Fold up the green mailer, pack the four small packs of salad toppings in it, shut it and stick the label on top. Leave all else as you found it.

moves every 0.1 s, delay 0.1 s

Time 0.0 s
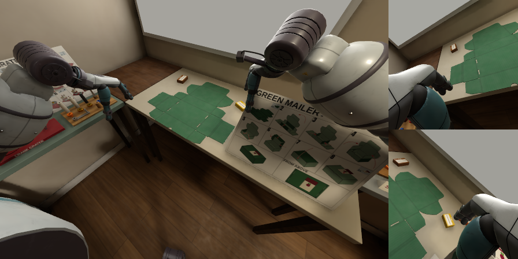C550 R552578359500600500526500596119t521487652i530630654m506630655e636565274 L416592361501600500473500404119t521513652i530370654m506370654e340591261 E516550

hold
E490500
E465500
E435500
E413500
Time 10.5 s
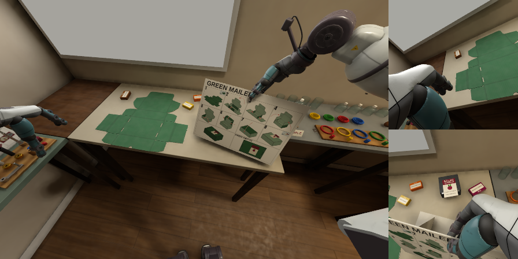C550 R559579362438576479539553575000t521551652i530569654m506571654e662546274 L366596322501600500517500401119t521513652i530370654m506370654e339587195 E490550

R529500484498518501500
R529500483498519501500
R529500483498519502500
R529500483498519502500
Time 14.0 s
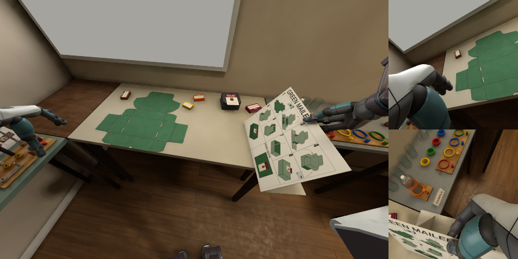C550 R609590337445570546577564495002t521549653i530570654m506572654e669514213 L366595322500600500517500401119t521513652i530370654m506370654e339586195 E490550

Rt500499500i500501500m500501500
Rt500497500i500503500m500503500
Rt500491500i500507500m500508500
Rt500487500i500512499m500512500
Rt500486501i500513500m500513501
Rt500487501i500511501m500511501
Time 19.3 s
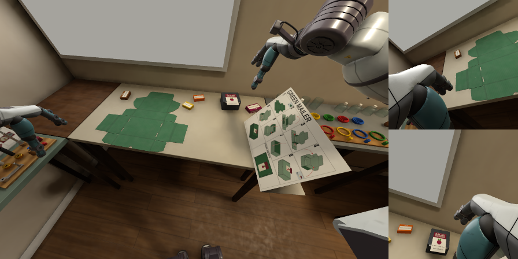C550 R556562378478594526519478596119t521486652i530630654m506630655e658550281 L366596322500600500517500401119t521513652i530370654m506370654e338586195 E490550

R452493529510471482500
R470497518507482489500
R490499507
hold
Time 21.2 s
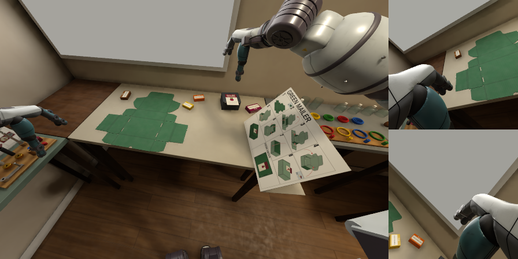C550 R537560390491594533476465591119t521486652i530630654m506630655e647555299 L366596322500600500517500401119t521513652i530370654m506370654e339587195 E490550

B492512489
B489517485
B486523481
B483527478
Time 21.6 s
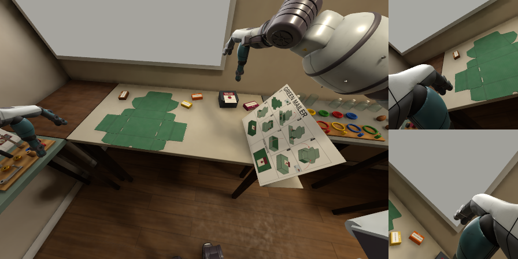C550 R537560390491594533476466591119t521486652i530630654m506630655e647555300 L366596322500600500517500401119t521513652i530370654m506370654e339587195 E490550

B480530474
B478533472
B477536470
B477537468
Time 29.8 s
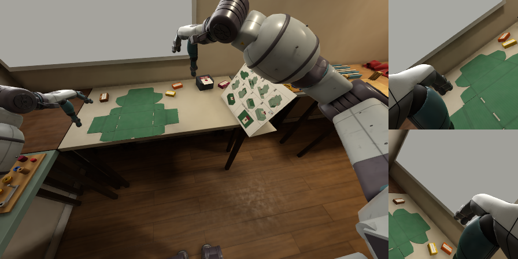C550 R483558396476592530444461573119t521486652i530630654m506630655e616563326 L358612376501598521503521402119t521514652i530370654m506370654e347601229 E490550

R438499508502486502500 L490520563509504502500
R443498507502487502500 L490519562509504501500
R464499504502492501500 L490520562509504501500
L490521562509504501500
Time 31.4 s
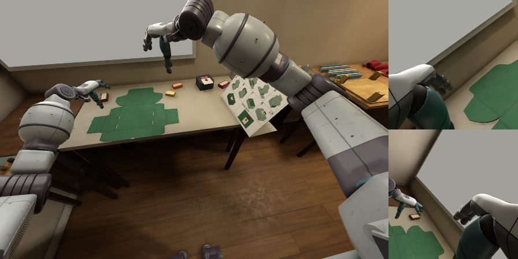C550 R458558399468591528431458559119t521486652i530630654m506630655e595564336 L350629429502590544490544411119t521514652i530370654m506370654e370603273 E490550

hold
hold
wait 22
R499500499498500502500
R497499498497500504500
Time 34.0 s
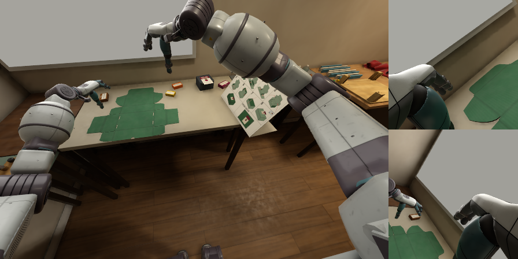C550 R458557399468591528431458559119t521486652i530630654m506630655e595563337 L350629429502590544490544411119t521514652i530370654m506370654e370603273 E490550

R496499497495500506500e502501499
R495498496493499507500e503500499
R494496495491499509500e503502498
R493495495490500512500e503504498
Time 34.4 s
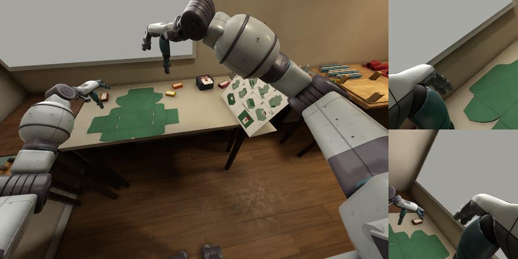C550 R456557397461590521434457562119t521486652i530630654m506630655e596564336 L350629429502590544490544411119t521514652i530370654m506370654e370603273 E490550

R493493495488500514500e504505497
R494493494486500515500e504506497
R494488494484500517500e504505497
R494486495481500519500e504506496
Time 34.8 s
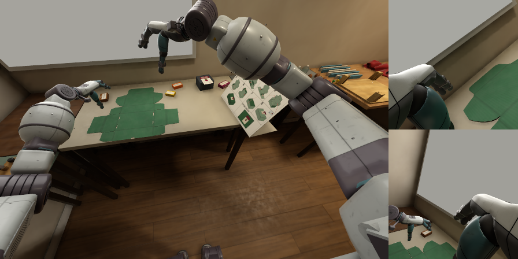C550 R452554394444583506443457570119t521486652i530630654m506630655e597566335 L350629429502590544490544411119t521514652i530370654m506370654e370603273 E490550

R494482496479500521500e504507496
R496479497478501522500e504507496
R498479499476501523500e504509496
R499475500474500524500e503509496
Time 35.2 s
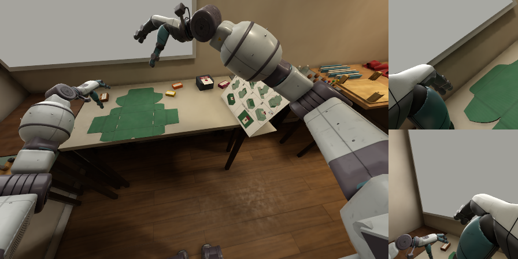C550 R449546391423562484455465582119t521486652i530630654m506630655e599569334 L350629429502590544490544411119t521514652i530370654m506370654e370603274 E490550

R500473502471500524500e502509497
R502474503469500525500e501510497
R502475504467499525500e499511497
R501476505465497524500e497510498
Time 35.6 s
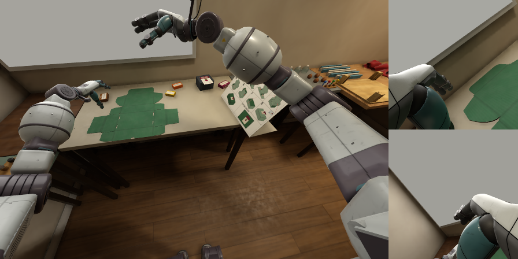C550 R449532391408521467464488592119t521486652i530630654m506630655e600572332 L350629429502590544490544411119t521514652i530370654m506370654e370603273 E490550

R500478505463496524500e494510499
R498483505461494523500e492512499
R496486505459492522500e490512500
R494489506458491521500e488512501
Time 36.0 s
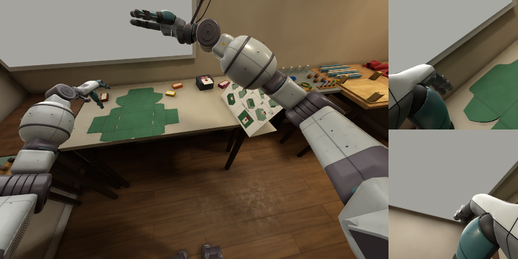C550 R449521393412469464456524587119t521486652i530630654m506630655e598576332 L350629429502590544490544411119t521514652i530370654m506370654e370603274 E490550

R492494506456490520500e486513501
R490497507455488520500e485513501
R491500510455488519500e485512501
R491504513455488519500e485512501
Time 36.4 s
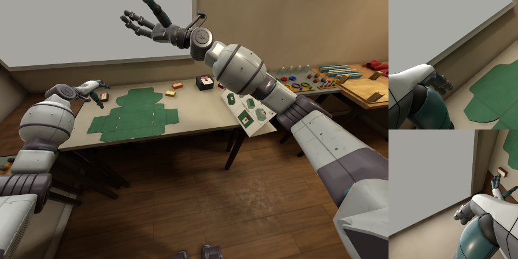C550 R447516397432428487433554551119t521486652i530630654m506630655e592581332 L350629429502590544490544411119t521514652i530370654m506370654e370603273 E490550

R493505515456488519500e486510500
R494506517457489518500
R498506520459491517500
R501507523461493517500
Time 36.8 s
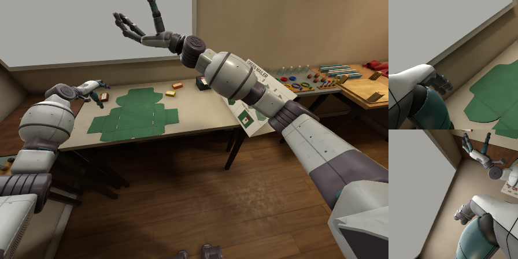C550 R444517405453417530413550501119t521486652i530630654m506630655e586586332 L350629429502590544490544411119t521514652i530370654m506370654e370603273 E490550

R505506525463495516500
R508504526466497515500
R510504526468498513500e497498502
R511507526469499512500e497498502
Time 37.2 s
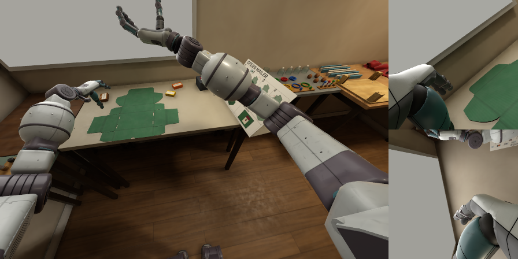C550 R447520417467435568406520474119t521486652i530630654m506630655e582588333 L350629429502590544490544411119t521514652i530370654m506370654e370603273 E490550

R512508525468499511500e498497502
R510509521470499510500e498497502
R507513515471498508500e498498502
R506514511472498507500e498498502
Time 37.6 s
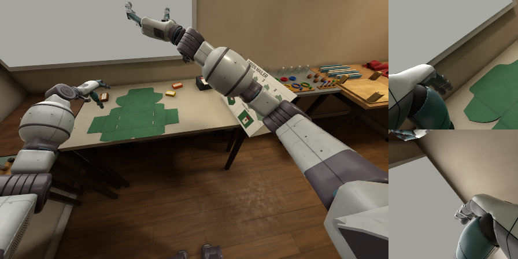C550 R452525429474466590405492470119t521486652i530630654m506630655e581586334 L350629429502590544490544411119t521514652i530370654m506370654e370603273 E490550

R504514507473497507500e499497502
R502514503474496506500e498497502
R500515500474495505500e498497502
R497517497474495505500e497496502
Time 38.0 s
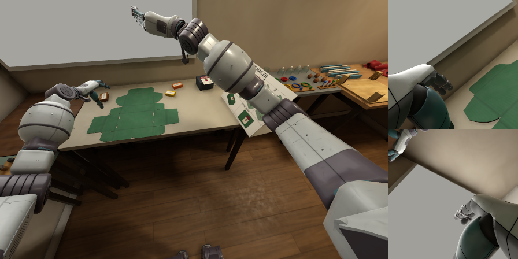C550 R453533432471502596408470473119t521486652i530630654m506630655e581585334 L350629429502590544490544411119t521514652i530370654m506370654e370603273 E490550

R496519495474495504500e496497502
R495521493473494503500e494498502
R493526492472494502500e492498503
R492530492471495500500e489498503
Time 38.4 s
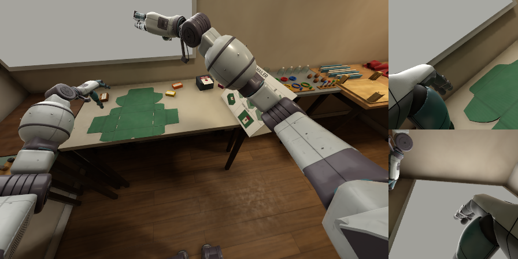C550 R451543429463536586412456481119t521486652i530630654m506630655e579585335 L350629429502590544490544411119t521514652i530370654m506370654e370603273 E490550

R491533491471495499500e487499503
R492533491472496498500e487499503
R493532491474497497500e486500503
R494529491477498497500e486500503
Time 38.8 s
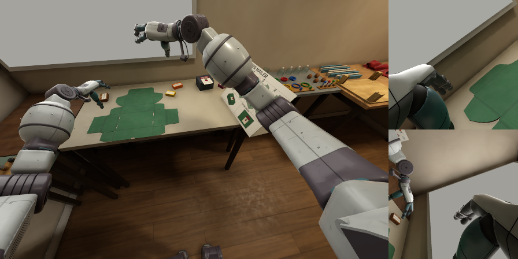C550 R448558425458567561413451494119t521486652i530630654m506630655e574585336 L350629429502590544490544411119t521514652i530370654m506370654e370603274 E490550

R495526491480498496500e488500502
R496524491482498496500e488500502
R496520491484499497500e489499502
R497517492486499497500e491499502
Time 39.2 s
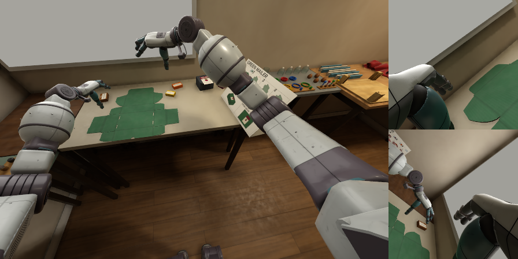C550 R445570419461584537411456506119t521486652i530630654m506630655e569585337 L350629429502590544490544411119t521514652i530370654m506370654e370603273 E490550

R498514493488499497500e492500502
R499512494490499497500e493500501
R499508496493500498500
R499504497496500499500
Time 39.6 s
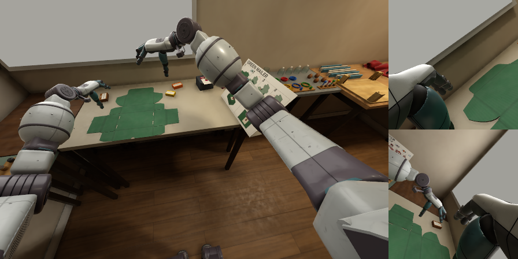C550 R445577415464591520409461512119t521486652i530630654m506630655e565585337 L350629429502590544490544411119t521514652i530370654m506370654e370603273 E490550

hold
R500501499499500500500
hold
hold
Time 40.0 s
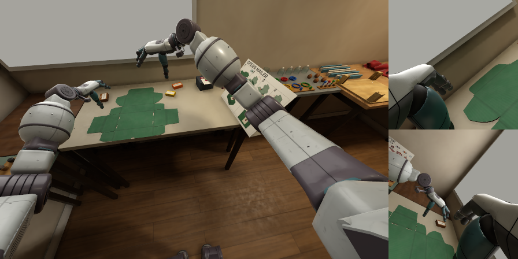C550 R445578414465592516408462514119t521486652i530630654m506630655e565585337 L350629429502590544490544411119t521514652i530370654m506370654e370603273 E490550

hold
hold
hold
R499499499
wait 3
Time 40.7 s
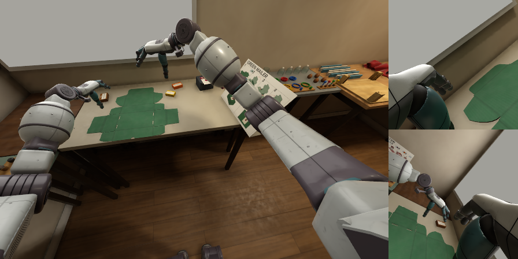C550 R444578414465592516408462514119t521486652i530630654m506630655e564585337 L350629429502590544490544411119t521514652i530370654m506370654e370603273 E490550

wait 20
R498526509
R497551518
R496566522
R497562523
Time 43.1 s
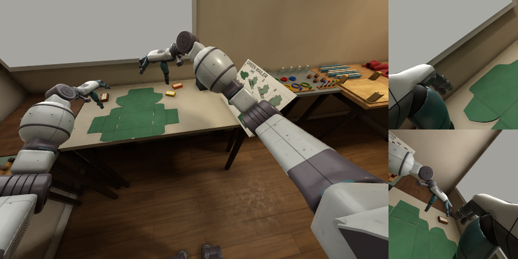C550 R443592419465592516408462514119t521486652i530630654m506630655e562589336 L350629429502590544490544411119t521514652i530370654m506370654e370603274 E490550

R497562522
R497562521
R497561521
R497558520
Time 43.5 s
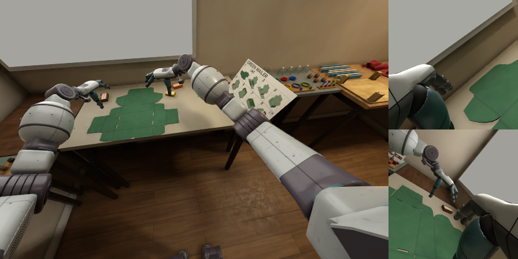C550 R442617428464592515409462514119t521486652i530630654m506630655e555596333 L350629429502590544490544411119t521514652i530370654m506370654e370603274 E490550

R498538513
R499513505
Re503497502
hold
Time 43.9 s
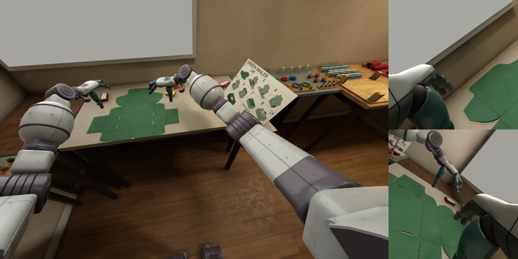C550 R441630432464592516409462514119t521486652i530630654m506630655e548598331 L350629429502590544490544411119t521514652i530370654m506370654e370603273 E490550

hold
hold
hold
hold
